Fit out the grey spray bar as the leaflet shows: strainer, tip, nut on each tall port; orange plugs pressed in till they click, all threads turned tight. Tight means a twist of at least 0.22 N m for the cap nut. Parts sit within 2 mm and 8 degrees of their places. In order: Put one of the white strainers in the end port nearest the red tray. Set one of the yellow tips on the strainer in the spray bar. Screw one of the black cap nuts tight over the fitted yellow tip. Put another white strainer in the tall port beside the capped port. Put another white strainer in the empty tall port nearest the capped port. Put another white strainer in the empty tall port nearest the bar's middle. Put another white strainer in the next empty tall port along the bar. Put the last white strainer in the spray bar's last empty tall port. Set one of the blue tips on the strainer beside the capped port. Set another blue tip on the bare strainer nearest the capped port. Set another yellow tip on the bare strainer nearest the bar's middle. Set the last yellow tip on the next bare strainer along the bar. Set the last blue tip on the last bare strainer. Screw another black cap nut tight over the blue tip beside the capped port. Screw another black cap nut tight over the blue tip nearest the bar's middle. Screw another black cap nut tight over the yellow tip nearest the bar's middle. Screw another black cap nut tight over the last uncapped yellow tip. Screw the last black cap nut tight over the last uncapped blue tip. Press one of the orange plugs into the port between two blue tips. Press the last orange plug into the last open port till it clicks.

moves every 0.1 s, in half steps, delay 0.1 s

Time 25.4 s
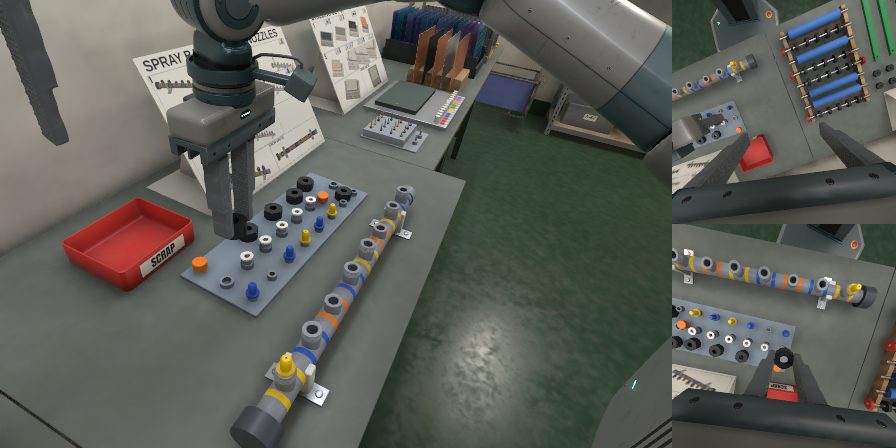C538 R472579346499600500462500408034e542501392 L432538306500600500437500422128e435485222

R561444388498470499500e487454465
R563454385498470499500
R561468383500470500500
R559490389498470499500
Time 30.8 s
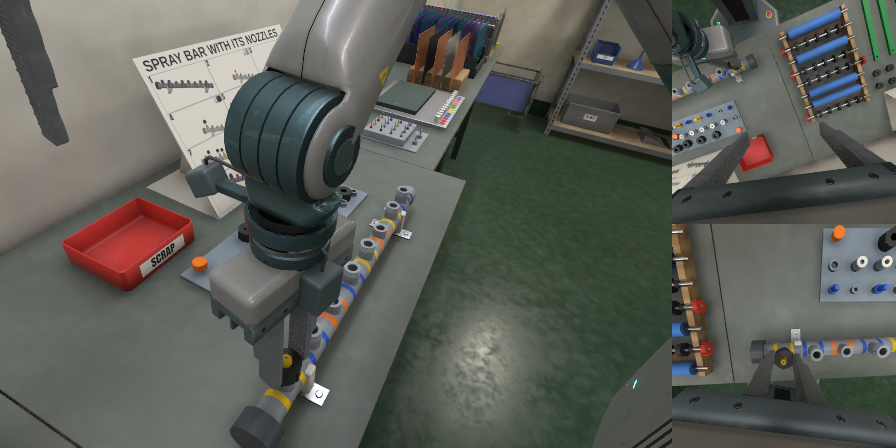C538 R492593305500600500568500573033e533466351 L432538306500600500437500422128e435485223

R506500499500646500500
R506500499500644500500
R506500499500626500500
R504500498500602500500
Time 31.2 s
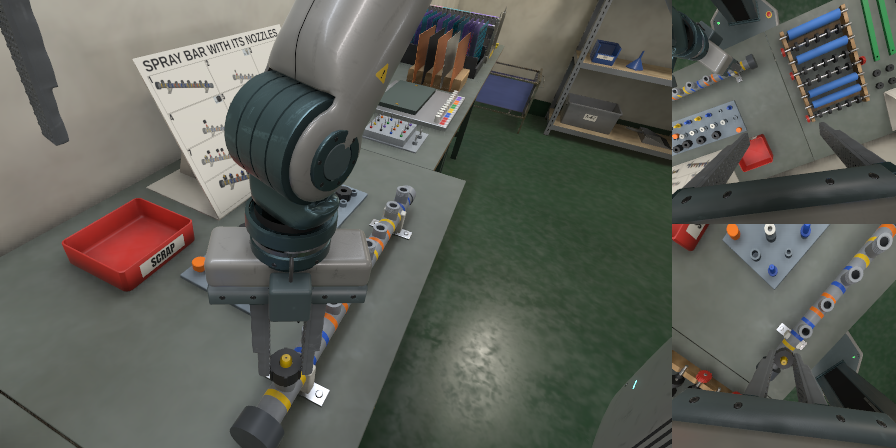C538 R492593305500600500600500500034e535459337 L432538306500600500437500422128e435485223

R504500498500568500500
R504500498500542500512e497500488
hold
hold
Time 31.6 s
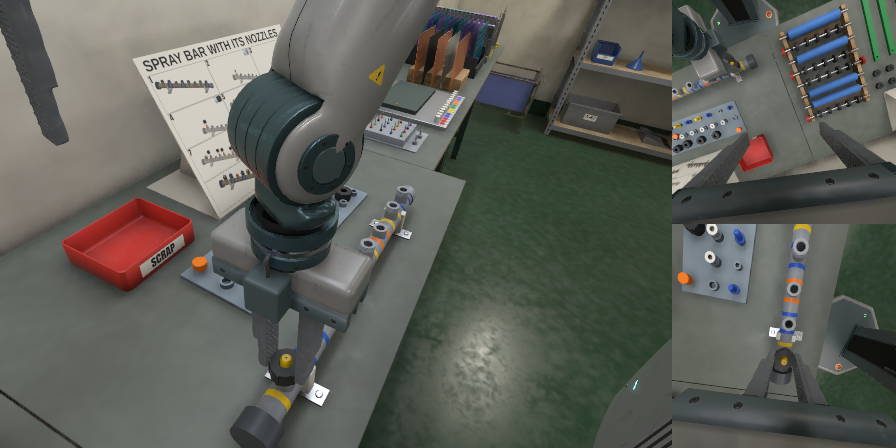C538 R492593305500600500589500455036e535456328 L432538306500600500437500422128e435485223

hold
R502498501500494500500
R503498500500454500500
R503498500500410500500
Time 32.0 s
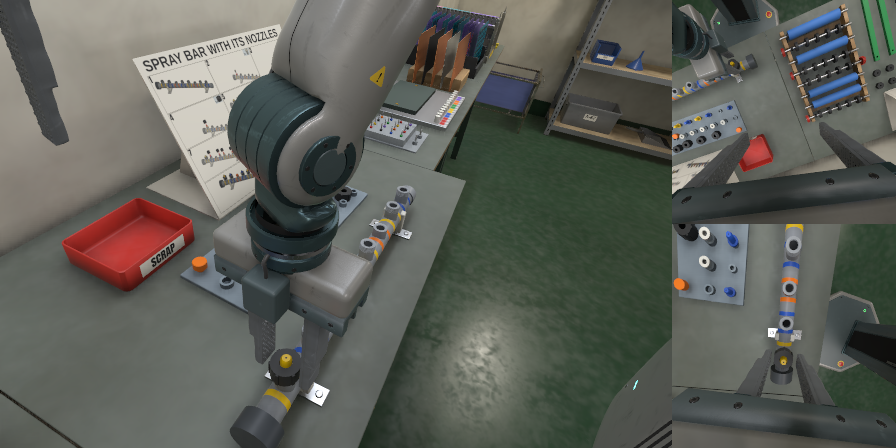C538 R492593305500600500588500452046e535456329 L432538306500600500437500422128e435485223

R503498500500374500500
R502498501500360500500
R502498501500356500500
R502498501499356502500
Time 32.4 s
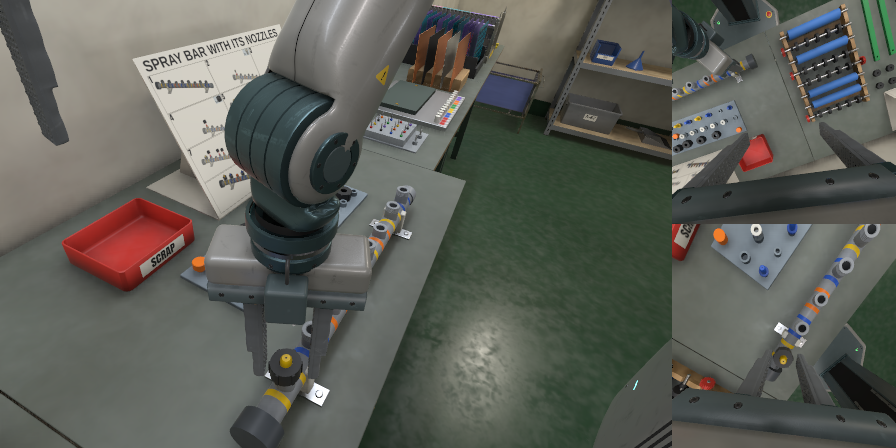C538 R493593305500600500600500510046e534460339 L432538306500600500437500422128e435485223

R502498501499354502500
R502500501499354502500
R502500501502354501500
R502500501502354501500
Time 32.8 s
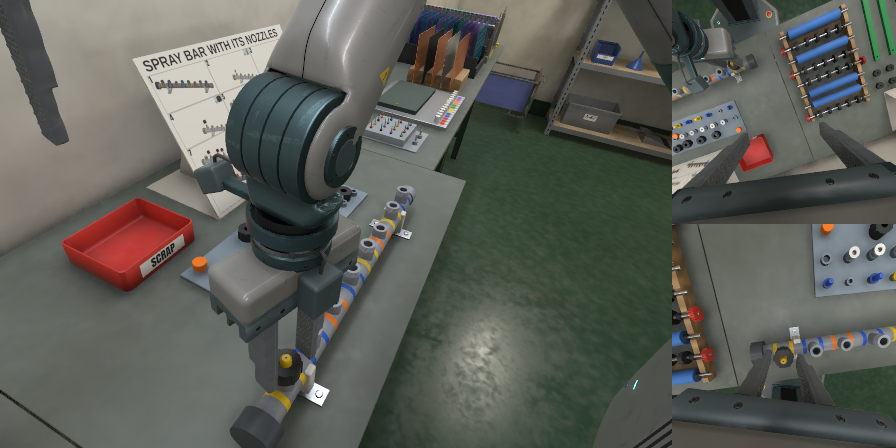C538 R492593305500600500560500580046e532468354 L432538306500600500437500422128e435485223

R503498500500354500500
R503498500500354500500e489562557
R503498500500356500500
R503500500500354500500
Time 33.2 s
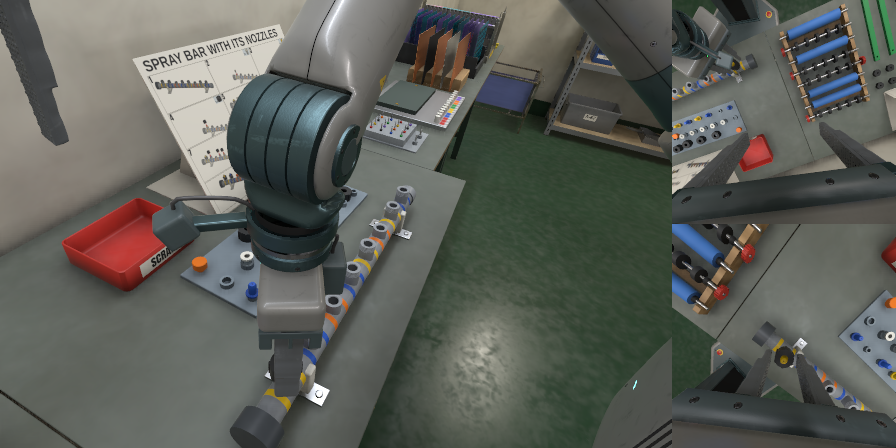C538 R492593305500600500480500598046e531478364 L432538306500600500437500422128e435485223

R503500500500354500500e491554538
R502498501500354500500
R502498501500354500500
R503498500500354500500e494548528
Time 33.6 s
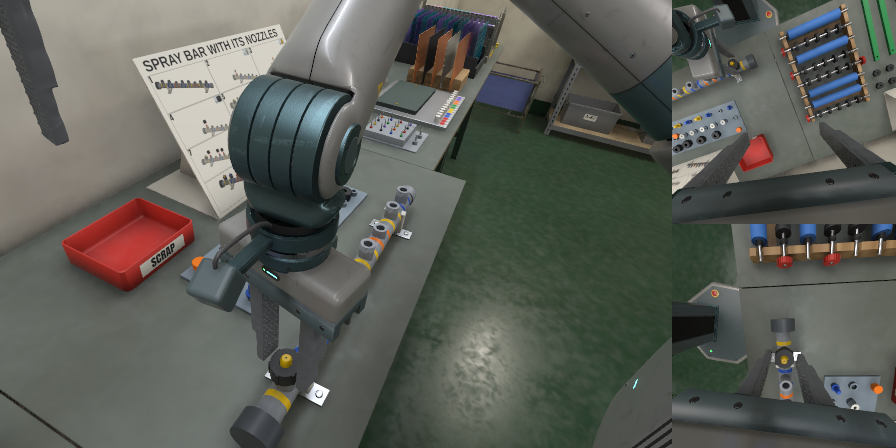C538 R492593305500600500414500551046e529487371 L432538306500600500437500422128e435485223

R503500500500354500500
R503500500500354500500
R503500500500354500500e494544521
R503498500500354500500
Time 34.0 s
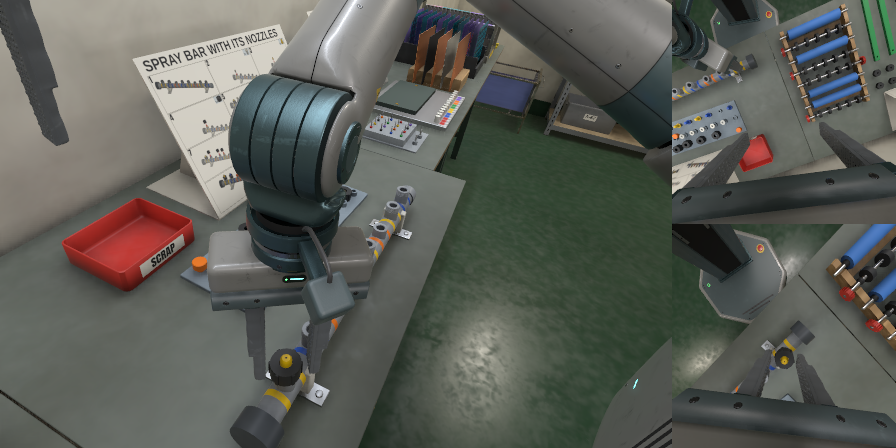C538 R492593305500600500404500471046e528495375 L432538306500600500437500422128e435485223

R502498501502354501500
R503498500502358501500e496536515
R503498500500376500500
R503500500500400500500
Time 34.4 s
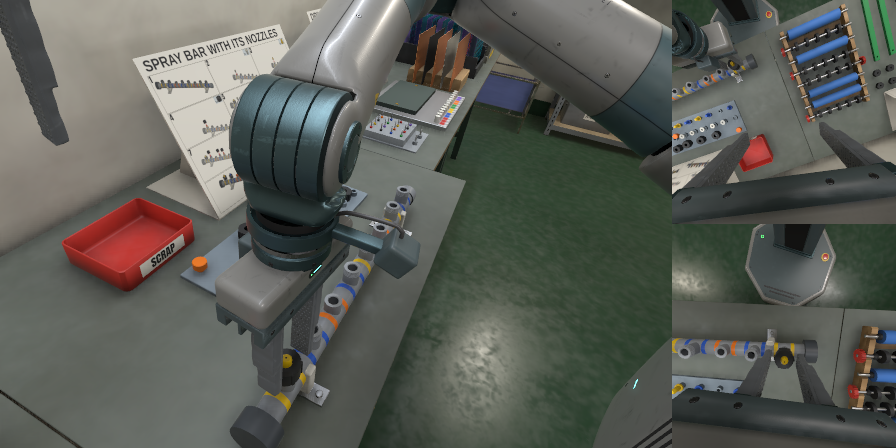C538 R492593305500600500457500410046e527501378 L432538306500600500437500422128e435485223

R500502500500434500500
R502506501502460501500
hold
R503502500500492500500
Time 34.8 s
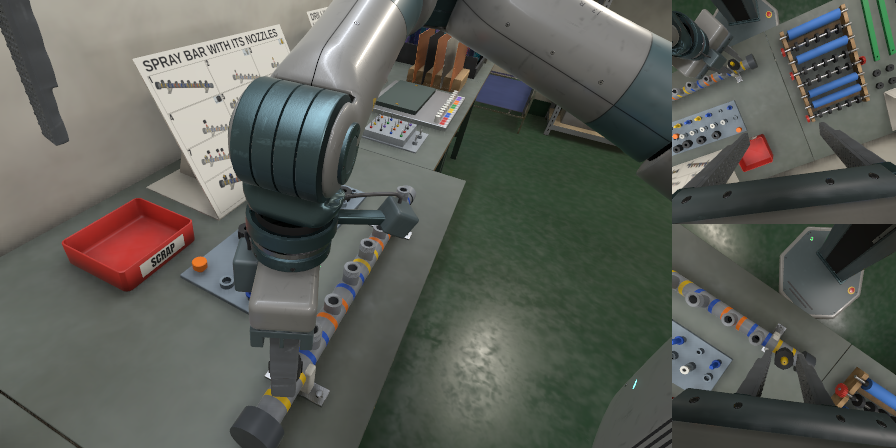C538 R492594305500600500502500400046e527505379 L432538306500600500437500422128e435485223

hold
R503500500500500500460
R503500500500500500460
R503498500500500500460
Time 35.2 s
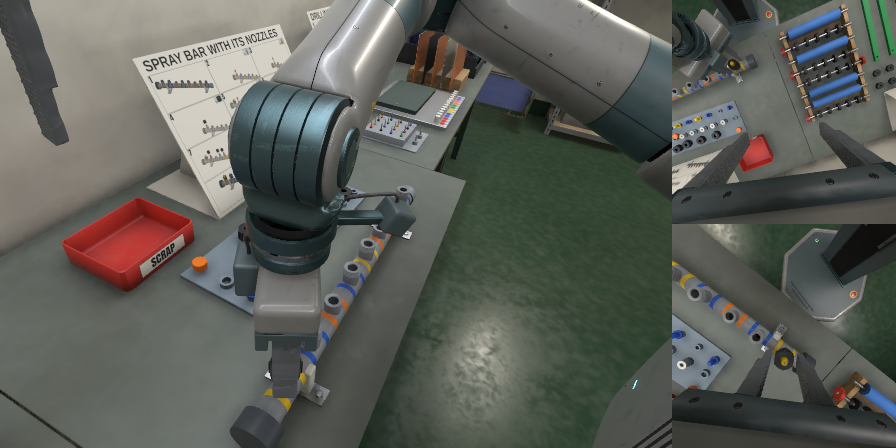C538 R492594305500600500505500400043e527505379 L432538306500600500437500422128e435485223

R503498500500500500490
R503498500500500500490
R503498500500500500490
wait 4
R503498500500546500500e501488496
R503498500500592500500
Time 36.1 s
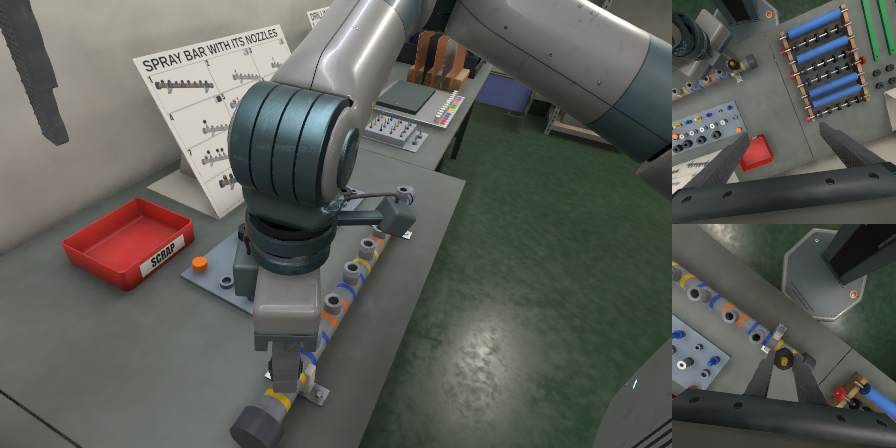C538 R492594305500600500504500400034e527505379 L432538306500600500437500422128e435485223

R503498500500628500500e503470490
R502498501500640500500
R502498501500644500500e504466485
R502498501500644500500
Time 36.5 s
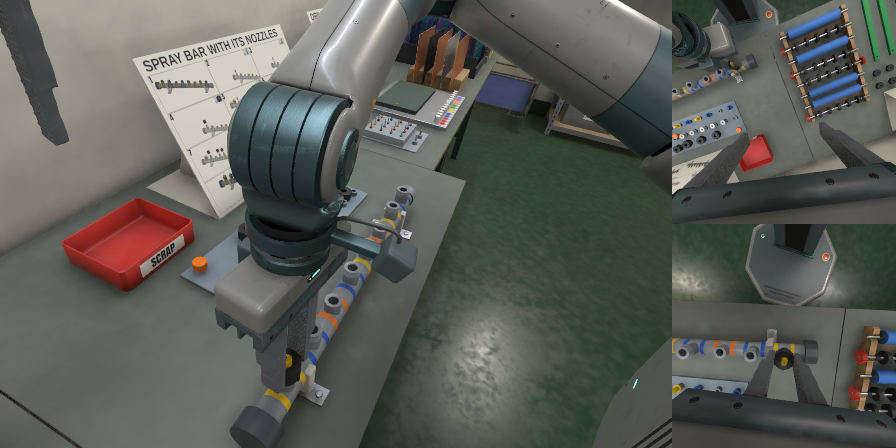C538 R492594305500600500432500427034e527500377 L432538306500600500437500422128e435485223

R502498501500646500500
R502498501500646500500e505464484
R502498501500646500500
R502498501500646500500
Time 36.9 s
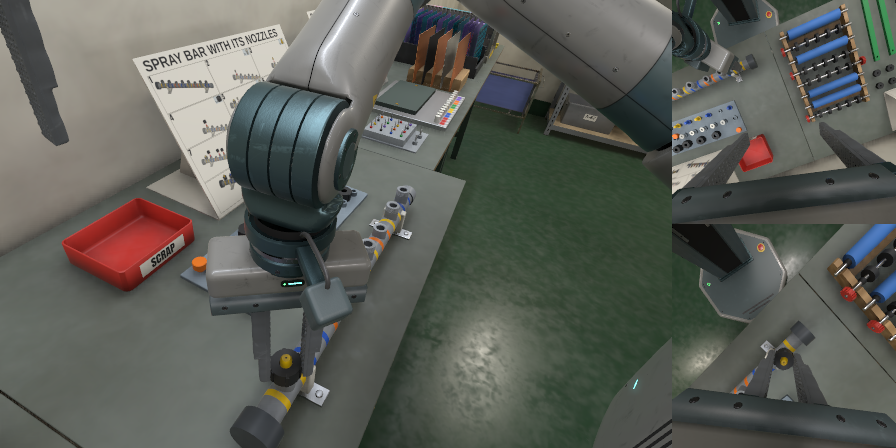C538 R492594305500600500400500501034e528493374 L432538306500600500437500422128e435485223

R503498500500646500500e505458476
R504498501500646500500
R504498501500644500500
R504498501500644500500e507452465
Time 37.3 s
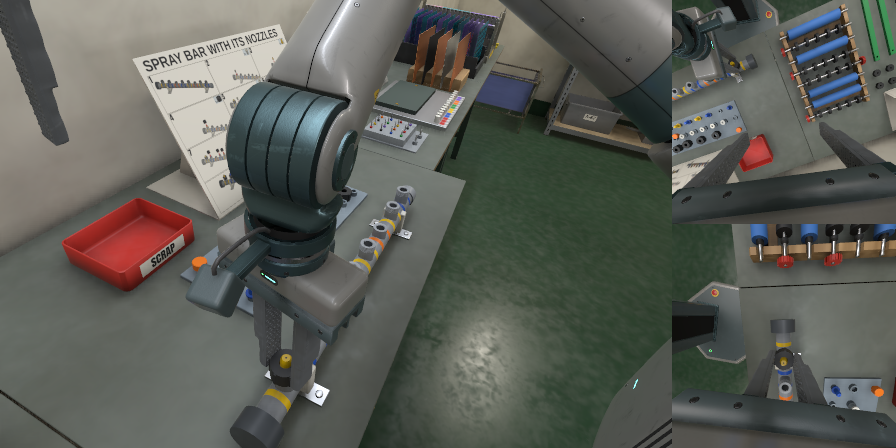C538 R492594305500600500426500567034e529488371 L432538306500600500437500422128e435485223

R504496501500646500500
R504496501500646500500
R504496501500646500500
R504496501500646500500
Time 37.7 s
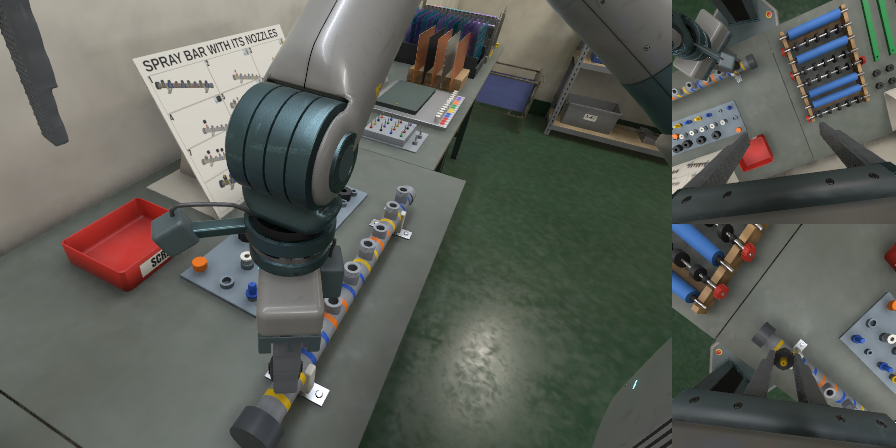C538 R492595305500600500500500600034e530480364 L431538306500600500437500422128e435485223

R504496501500646500500e509446442
R503496500500644500500
R503496500500644500500
R503496500500644500500
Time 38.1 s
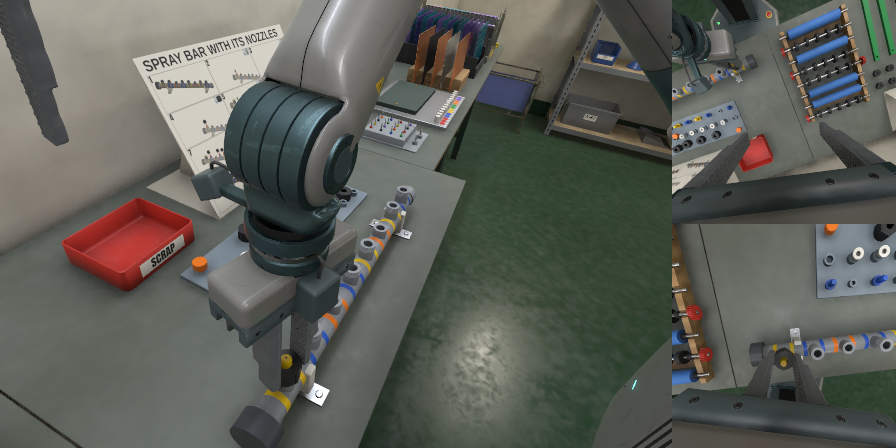C538 R492595305500600500573500568034e531471355 L432538306500600500437500422128e435485223

R503496500500646500500
R503496500502642501500
R503496500502624501500
R503496500502598501500
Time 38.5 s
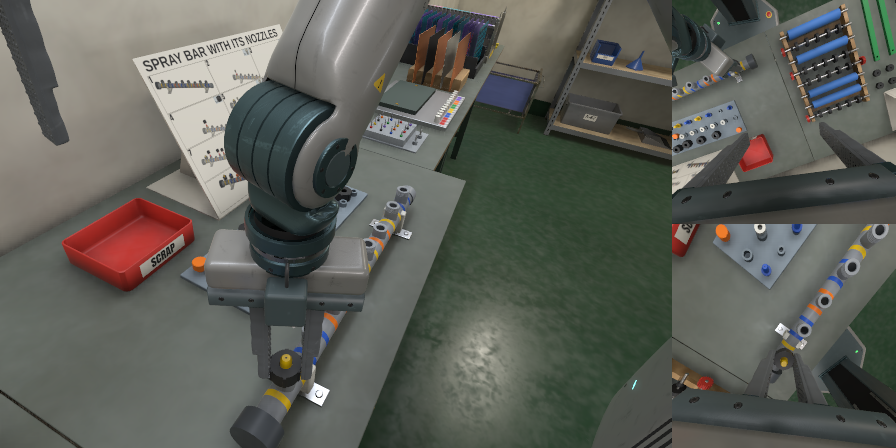C538 R492595305500600500600500493034e533462342 L432538306500600500437500422128e436485223

R503496500500566500500
R503494500500540500512
hold
hold
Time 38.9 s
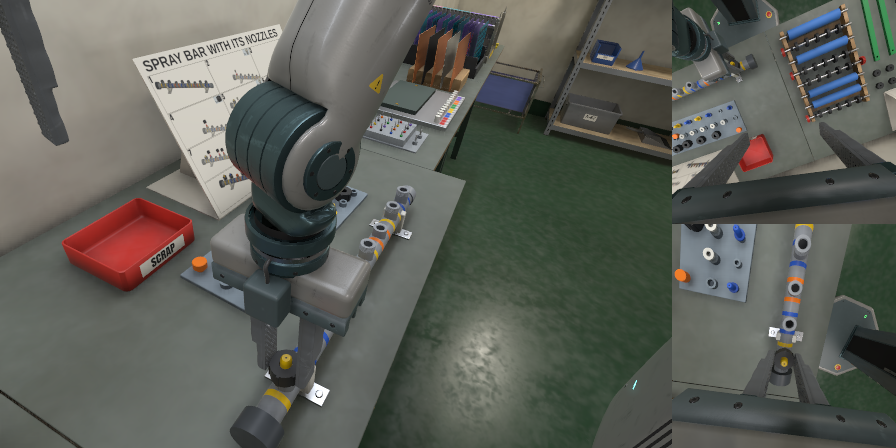C538 R492594305500600500590500456045e534458334 L431538306500600500437500422128e436485223

hold
R502500501500494500500
R502500501500454500500
R503500500500410500500
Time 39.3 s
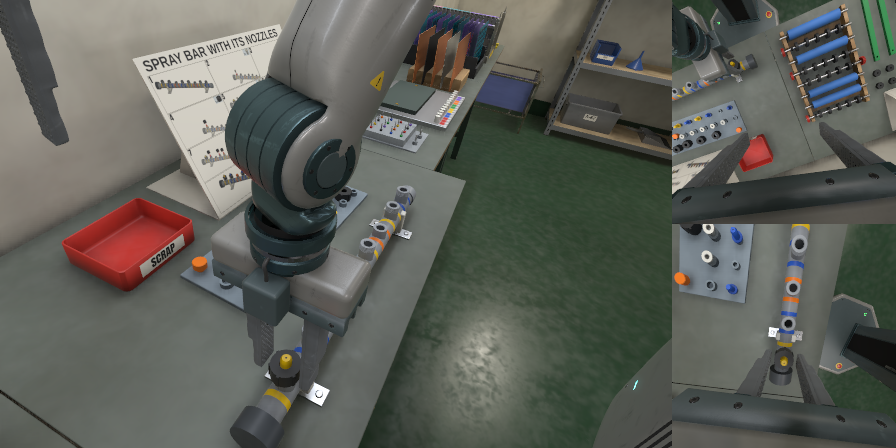C538 R492594305500600500590500457046e534458333 L432538306500600500437500422128e436485223

R504498501500374500500
R503498502500360500500
R502498501499356502500
R500500500500354503500
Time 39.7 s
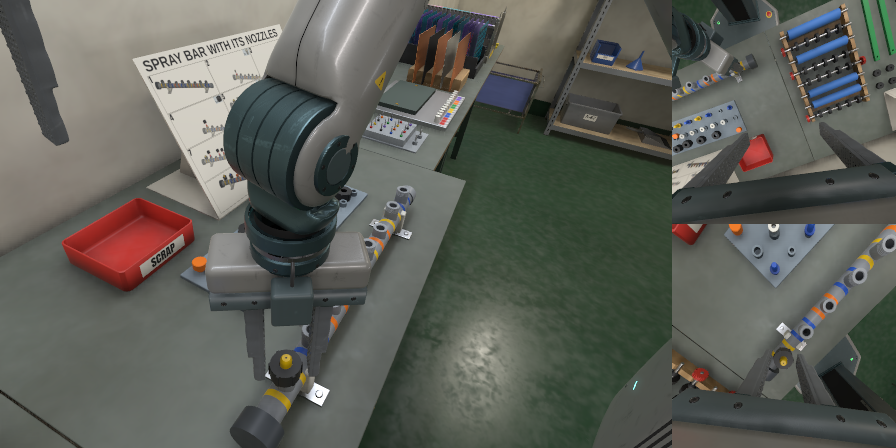C538 R492594305501600500597499524046e533463344 L432538306500600500437500422128e435485223

R501500498500354503500
R503498500502354501500
R503498500500354500500
R502498501500354500500
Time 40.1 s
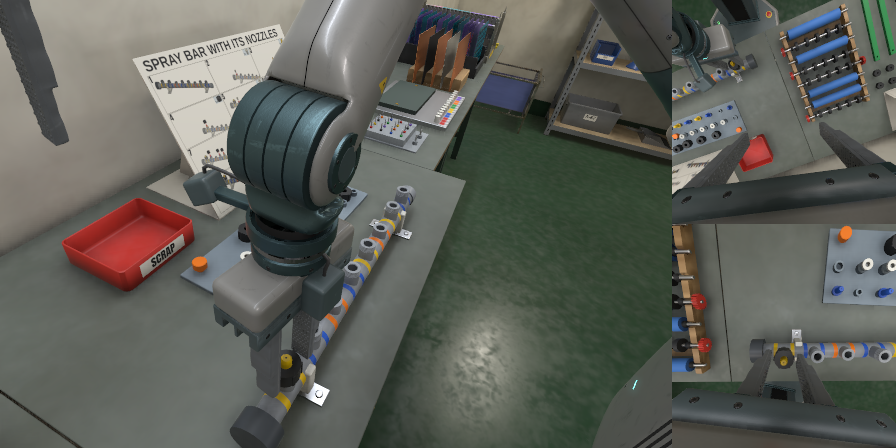C538 R492594305500600500538500592046e531474359 L432538306500600500437500422128e435485223

R502500501500354500500
R502500501500354500500e491558548
R503498500500354500500
R503498500500354500500
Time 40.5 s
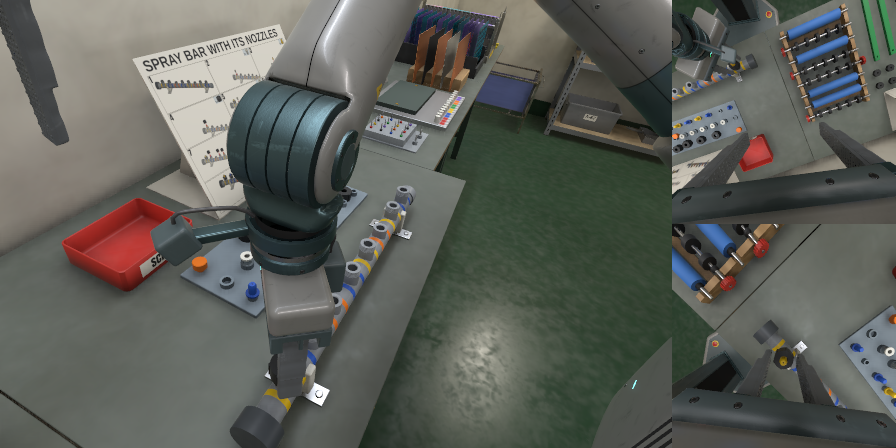C538 R492594305500600500467500594046e530482366 L432538306500600500437500422128e435485223

R503498500500354500500e492552534
R502500501500354500500
R503498500500354500500
R503498500500354500500e493546525
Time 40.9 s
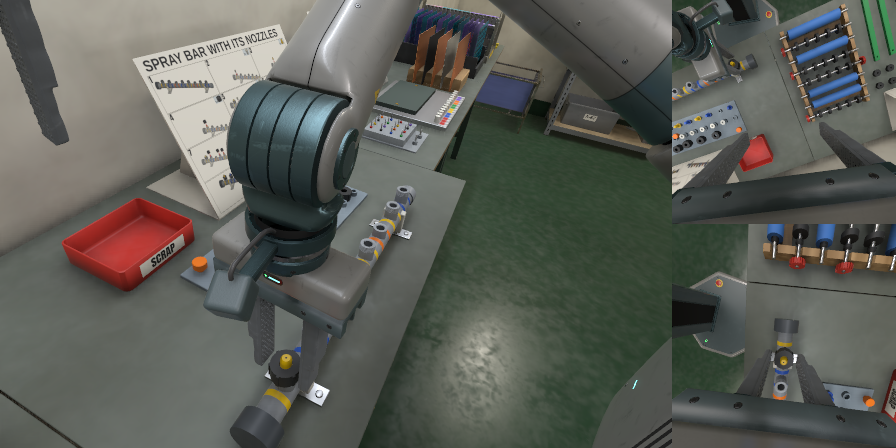C538 R492594305500600500408500539046e529490372 L432538306500600500437500422128e435485223

R503498500500354500500
R503498500500354500500e495538519
R503500500500354500500
R502498501502354501500
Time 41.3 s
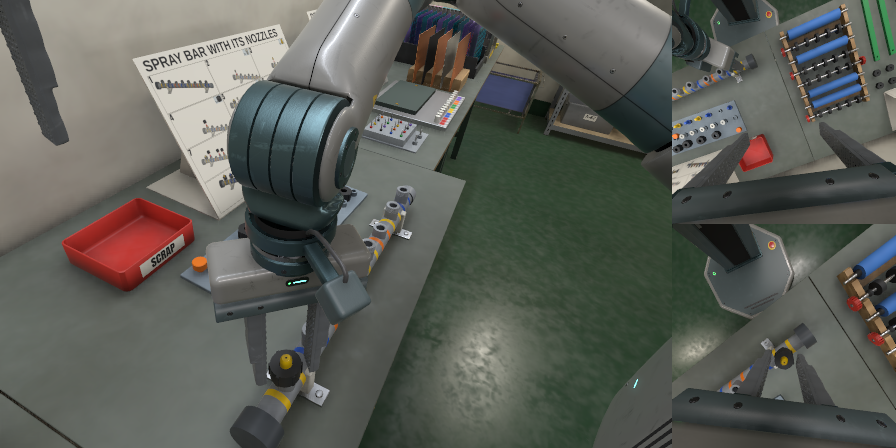C538 R492594305500600500409500458046e528497376 L432538306500600500437500422128e435485223

R502500501502354501500e496538515
R503498500500358500500
R503500500500376500500
R503498500500400500500e498522509
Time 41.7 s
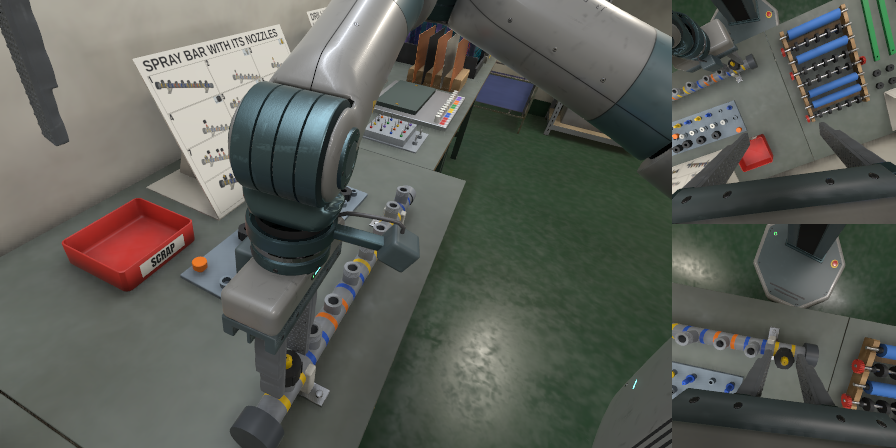C538 R492594305500600500469500405046e527503378 L432538306500600500437500422128e435485223

R503504500500434500500
R503504500500460500500
R503506500500480500500
hold
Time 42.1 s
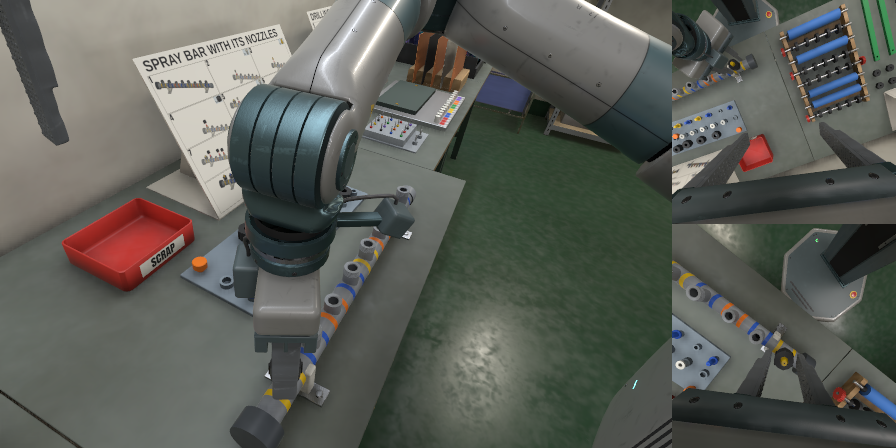C538 R492595305500600500507500400046e527506379 L432538306500600500437500422128e435485223

hold
R503498500502500501460
R503498500502500501460
R503498500500500500464
